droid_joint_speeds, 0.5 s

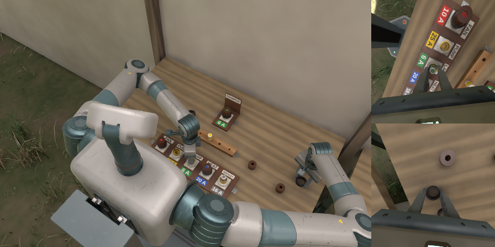R joints 64 58 -85 94 75 -74 63, 577 -416 16, 0 0 -100, 42 91 0, 45. L joints 73 22 -102 129 66 -86 54, 381 43 68, 0 0 -100, 82 57 0, 27. Torso joints 824. Base. Camera -150 -356 1292, 45 35 -82, 56 -83 -4

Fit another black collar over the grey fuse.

[-0.01, 0.01, 0.01, 0.00, 0.01, 0.01, -0.01, 0.72, 0.05, 0.00, 0.05, 0.04, 0.08, -0.03, 0.02, 0.75, 0.000, 0.000, 0.000, 0.000]
